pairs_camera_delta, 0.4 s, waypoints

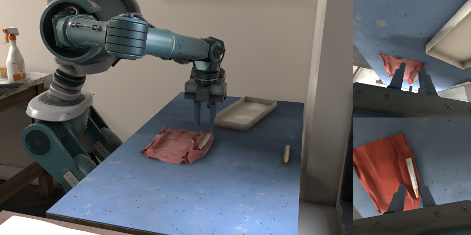R 80 16 1209, -1 94 33, 95 11 -29, 30. L 88 -46 1398, -19 94 -27, 96 11 -27, 30. Base. Camera 475, 1 -95 -32

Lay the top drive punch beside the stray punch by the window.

R: position x=+2 y=+47 z=+10 rotation rx=-0.5 ry=+0.0 rz=-0.2 | L: position x=+1 y=-1 z=+1 rotation rx=+0.1 ry=+0.0 rz=-0.3 | base forward=+0 left=+0 turn_left=+0.0
